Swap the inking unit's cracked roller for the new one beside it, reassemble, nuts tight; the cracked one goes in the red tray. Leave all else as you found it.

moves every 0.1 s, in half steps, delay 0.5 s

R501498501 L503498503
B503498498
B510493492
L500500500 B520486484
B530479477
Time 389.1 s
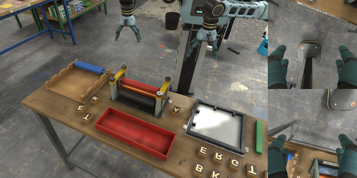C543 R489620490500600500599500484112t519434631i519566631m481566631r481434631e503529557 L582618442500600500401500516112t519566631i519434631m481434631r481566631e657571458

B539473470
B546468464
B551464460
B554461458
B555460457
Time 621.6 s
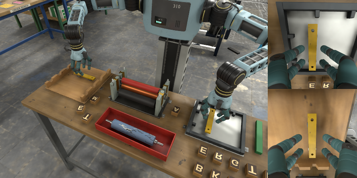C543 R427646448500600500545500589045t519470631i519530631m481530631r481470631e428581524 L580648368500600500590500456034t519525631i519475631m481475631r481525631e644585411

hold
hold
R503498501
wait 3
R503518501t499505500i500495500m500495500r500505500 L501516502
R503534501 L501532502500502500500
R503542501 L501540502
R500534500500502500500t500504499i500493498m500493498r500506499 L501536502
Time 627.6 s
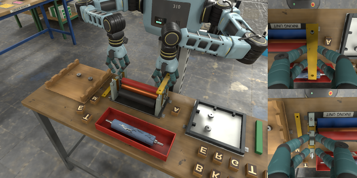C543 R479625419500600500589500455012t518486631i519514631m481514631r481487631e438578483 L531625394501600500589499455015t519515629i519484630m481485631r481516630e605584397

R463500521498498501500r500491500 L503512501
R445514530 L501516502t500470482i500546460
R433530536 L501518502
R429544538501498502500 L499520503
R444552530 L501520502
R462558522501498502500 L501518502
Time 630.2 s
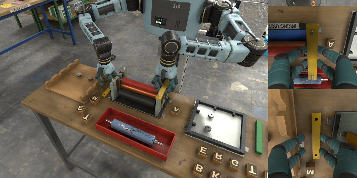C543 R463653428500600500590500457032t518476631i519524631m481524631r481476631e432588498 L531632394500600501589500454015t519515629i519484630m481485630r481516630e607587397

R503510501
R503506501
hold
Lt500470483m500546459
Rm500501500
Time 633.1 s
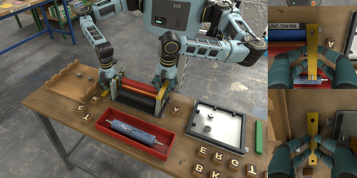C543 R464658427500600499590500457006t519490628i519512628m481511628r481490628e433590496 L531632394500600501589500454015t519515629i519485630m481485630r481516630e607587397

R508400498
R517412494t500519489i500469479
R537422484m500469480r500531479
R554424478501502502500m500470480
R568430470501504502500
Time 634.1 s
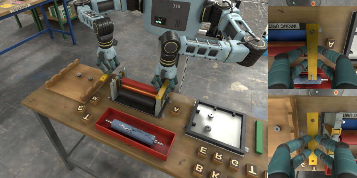C543 R468629425500600500590500457006t518490628i519511629m481511628r481490628e433580493 L531632394500600501589500454015t519515629i519485630m481485630r481516630e607587397

R503514501
R501510502
hold
hold
hold
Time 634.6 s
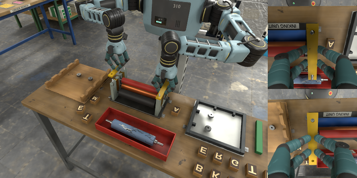C543 R479620420500600500589500455006t518490628i519511629m481511628r481490628e438576483 L531632394500600501589500454015t519515630i519485630m481485630r481516630e607587397

R499504503497500499500
R497508504496498497500
R497514504
R499516503499498498500
R501518502e500504500
R501520502e500502500
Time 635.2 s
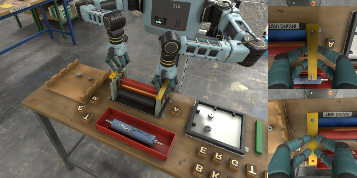C543 R479622420500600500589500455006t518490628i519511629m481511628r481490628e438577483 L531632394500600501589500454015t519515630i519485630m481485630r481516630e607587397

R501520502
R502518504
R502514504
R501510502
hold
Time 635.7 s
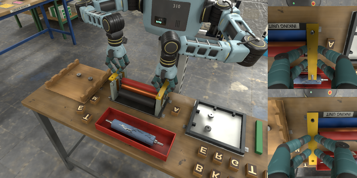C543 R479625420501600499590498456006t518490628i519511629m481511628r481490628e437579484 L531632394500600501589500454015t519515630i519485630m481485630r481516630e607587397

R501502502
hold
hold
hold
Rt500516492i500473483m500473484r500527483 Lt500484494i500528484m500529484r500472485
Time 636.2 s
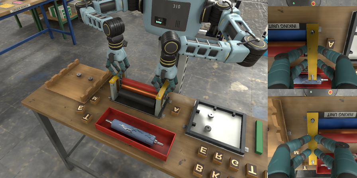C543 R479629420501600499590498456006t518490628i519511629m481511628r481490628e437580485 L531632394500600501589500454015t519515630i519485630m481485630r481516630e607587397

Rt500504498i500488494m500488494r500512494 Lt500501500i500501500m500500499r500499500
Rt500490502i500507501m500507501r500492501 Lt500502500i500498500m500498500r500502500
Rt500484503i500515503m500514503r500484503 Lt500504500i500496500m500496500r500504500
Rt500482503i500518503m500517503r500482502 Lt500507500i500493500m500492500r500507500
Ri500512502m500512502r500488502 L501500502t500508500i500491500m500491500r500508500
Rt500497501i500504501m500505501 Lt500505500i500494500m500494500
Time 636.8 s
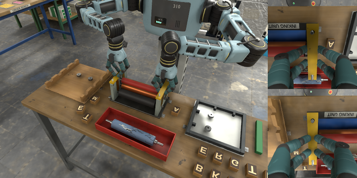C543 R479630420501600499590498456006t518490628i519511629m481511628r481490628e437580485 L531632394500600501589500454016t519516630i519484630m481485630r481516630e607587397

Rt500501500r500499500 Lt500502501r500503501
hold
hold
R501496502500498500500 L501496502500504500500
R501490502500492500500 L501490502500508500500
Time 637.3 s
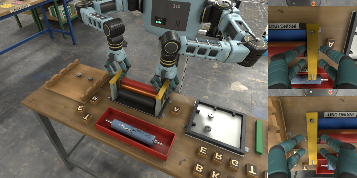C543 R479630420501600499590498456038t518472631i519526631m481526631r481474631e437580485 L531632394500600501589500454033t519525630i519476631m481475631r481524630e607587397

R503478501500484500500 L499478503500516500500
R504464500500472500500 L497462504500528500500
R504460503498458501500 L499456503500540500500
R498470505498446501500 L504460498500554500500
R486488512498438501500 L520474486500562500500
R467502519500434500500 L538486472500568500500
R444516530501432502500 L561498452498568501500
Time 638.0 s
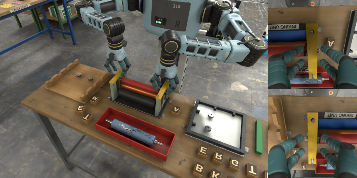C543 R479628420501600499591498459037t518474631i519526632m481526631r481474631e437579485 L531631394500600501587500451035t519526631i519474631m481474631r481526631e606587397

R424524540501432502500 L581508435498568501500
R408534548499430503500 L596520423500568500500
R401540552499432503500 L605532418500568500500
R397546554499430503500 L606542418499568498500
R398552556502432504500 L608552417497568499500
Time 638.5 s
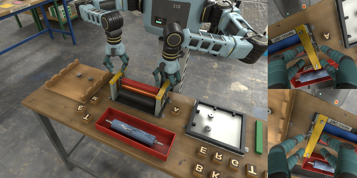C543 R477623421502600498600498496037t518474631i519526632m481526631r481474631e436578486 L533624392500600501562501422035t519526631i519474631m481474631r481526631e608584397

R403556553502430504500 L603560424497570499500
R417558548502432504500 L590564435497570499500
R437558540501436502500 L571568451499564498500
R457556530501444502500 L551568468499556498500
R477550521500456500500 L532562484498544501500
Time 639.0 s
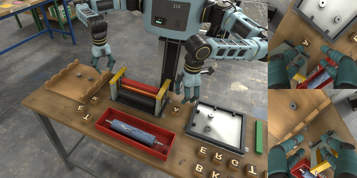C543 R458631431501600499589499546037t518474631i519526632m481526631r481474631e430580503 L552629376500600501517501401035t519526631i519474631m481474631r481526631e624584400

R489540510498470501500 L515548495498530501500
R498528505498482501500 L507532501498518501500e500502500
R502516504e500496496 L502518504
R501508502e500496496
R501502502 L499502503
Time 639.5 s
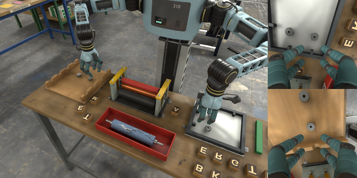C543 R442643440501600500557500582037t518474631i519526632m481526631r481474631e428583516 L570642362500600501469501405035t519526631i519474631m481474631r481526631e633586405

hold
hold
hold
R500516500 L501516502
R500532500 L501532502
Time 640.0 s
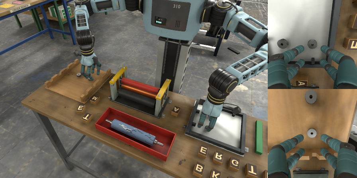C543 R440649441500600500545500589037t518474631i519526632m481526631r481474631e428583517 L572650361500600500455500411035t519526631i519474631m481474631r481526631e634587405

R500540500 L501540502
R500534500 L503534501
R501522502 L503522501
R501512502 L502512504
hold
hold
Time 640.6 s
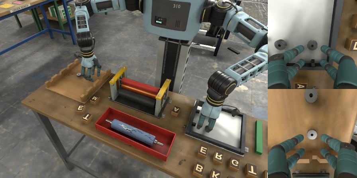C543 R440653441500600499545500589037t518474631i519526632m481526631r481474631e428584516 L571653361500600500455500411035t519526631i519474631m481474631r481526631e634588405

hold
Rt500505500i500493499m500494499r500505500 Lt500494500i500505501m500505501r500493500
Rt500511500i500488499m500488499r500511500 Lt500488500i500511501m500511501r500488500
Rt500511500i500492500m500488500r500511500 Li500511500m500511500
Rt500505500i500495500m500496500r500504500 Lt500496499i500506498m500507498r500493498
